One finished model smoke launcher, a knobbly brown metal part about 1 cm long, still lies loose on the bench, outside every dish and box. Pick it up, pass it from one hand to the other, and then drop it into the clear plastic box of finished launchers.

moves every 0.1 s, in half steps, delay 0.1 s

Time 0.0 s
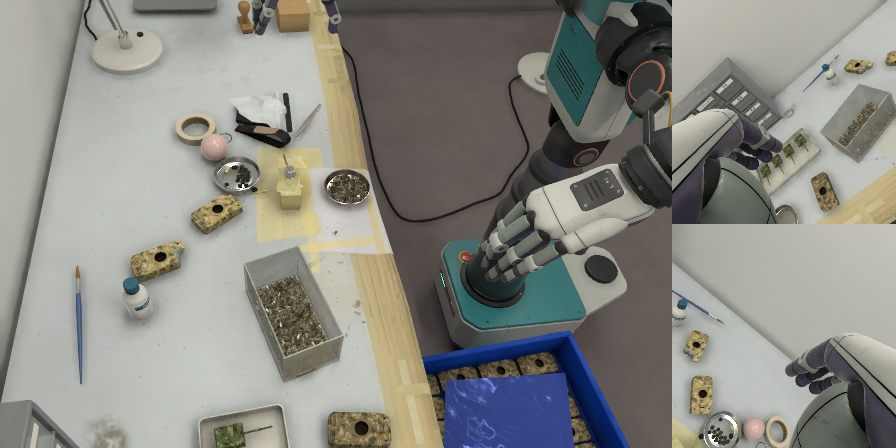C552 R498626441500600500401500488093t515490622i521603619m504605623r487605619l472601598e548611516 L568627339500600500599500513093t515510622i521397619m504395623r487394619l472399598e647639335

hold
Rm500499500
Ri498500500m500485501r500493502l500498501
Ri496500500m500461494r500464501l501481507
Ri495500500m501443477r501442485l504457503
Rm502450466r503440464l509440482
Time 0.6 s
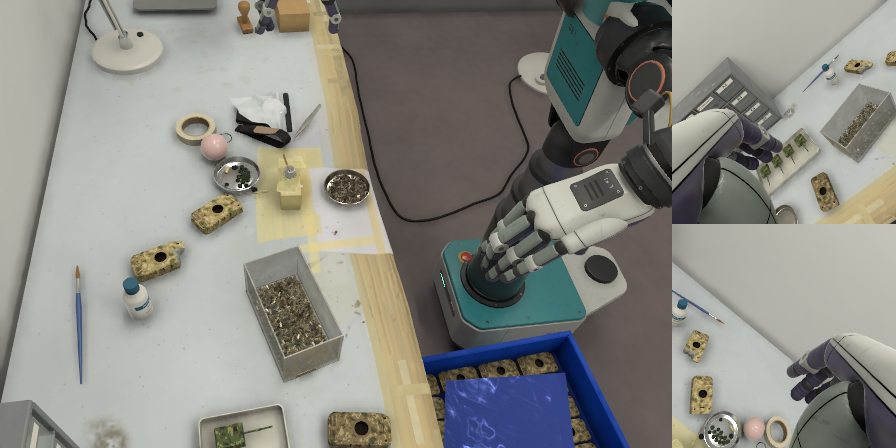C552 R498626441500600500401500488079t515490622i517603619m504565617r487569620l473580605e548611516 L568627339500600500599500512093t515510622i521397619m504395623r487394619l472399598e647639335

Rm502472471r504463462l509453467
Rr503485473
Rm501497494r501498490l502495488
Rm500499498r500499495l502499498 Lt504500500i500501500m500501500r500501500l500501500
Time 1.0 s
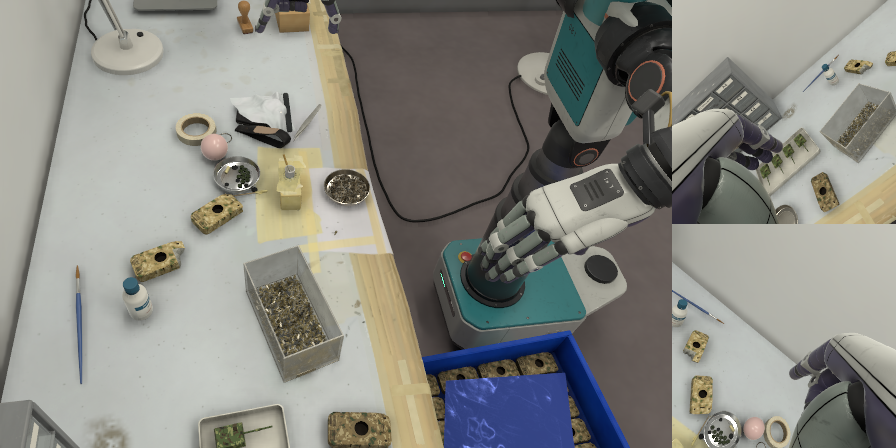C552 R498626441500600500401500488065t515490622i516603619m506537588r491532581l481533574e548611516 L568627339500600500599500512093t515510622i521397619m504395623r487394619l472399598e647639335

Rl501499498 Lt506485500i500515504m500514501r499501500l500511505
Rr500499497 Lt503479502i500519504m500520501r499513503l497510505
Lt500470503i501512503m499516502r497520504l494511505
Rl501500498 Lt500474500i501513501m499520498r497521503l497518504
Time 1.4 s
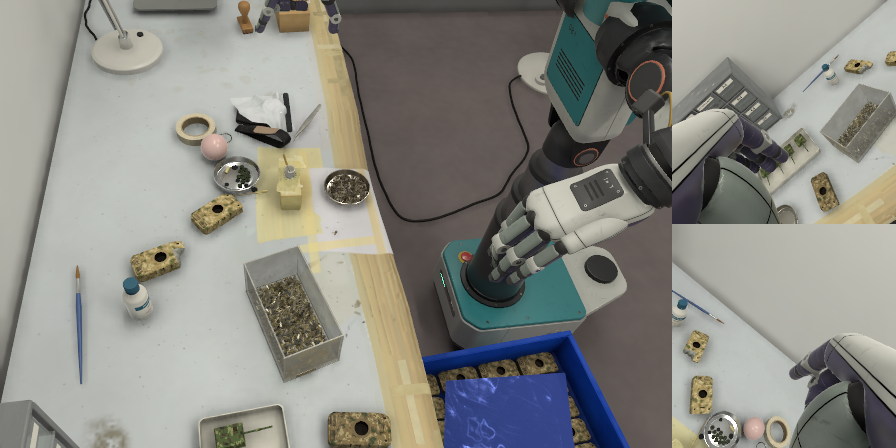C552 R498626441500600500401500488065t515490622i516603619m506536587r491531579l481532572e548611516 L568627339500600500599500512061t519489624i521413623m504413624r486407622l468409604e647639335

Li500512501m500520497r499521501l498518504
Lt501491499i500512501m501519496r502520499l502517502
Lt501493499i499511500m501518494r503520497l505516500
Lt500496499i499513499m501518492r503519496l506515499
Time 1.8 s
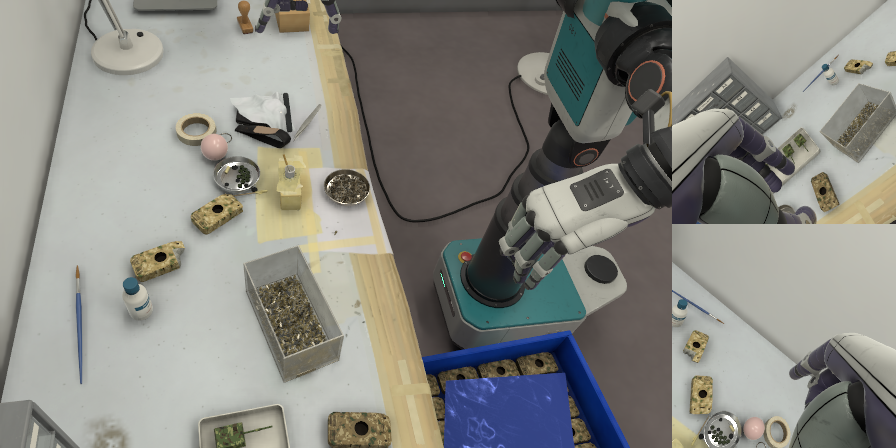C552 R498626441500600500401500488065t515490622i516603619m506536587r491531578l481532571e548611516 L568627339500600500599500512023t520470623i522427624m504437620r486433622l469432607e647639335

Lt500498499m501517491r502519494l506515497
Lm501516489r502518492l506515496
Lm500514488r502517491l506514494
Lm500513487r502516489l506514493
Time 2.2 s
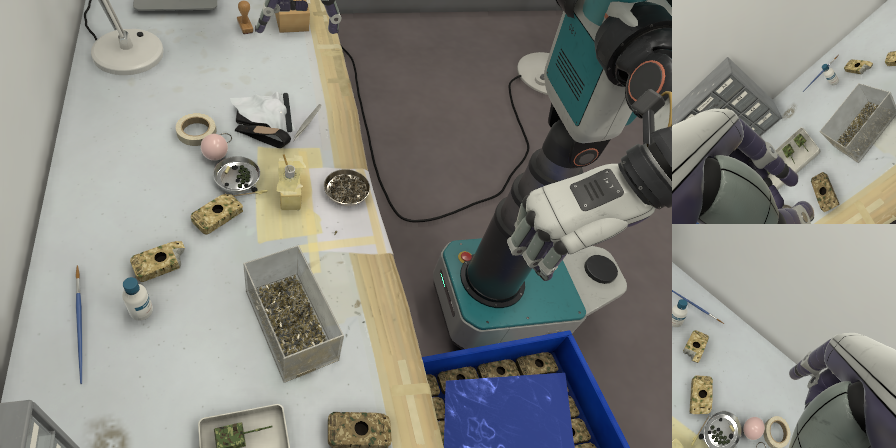C552 R498626441500600500401500488065t515490622i516603619m506536587r491531578l481532571e548611516 L568627339500600500599500512005t520468623i521437623m505459607r489457613l477451603e647639335

Lm500512486r501512490l505513492
R507510492t500504500i499497501 Lm501509487r501508492l504510493
R515526481500498500500t500508500i499494502 Lm501505490r501505493l503506494
R526544470t500510500i500491503 Lm500502492r501503494l503503495
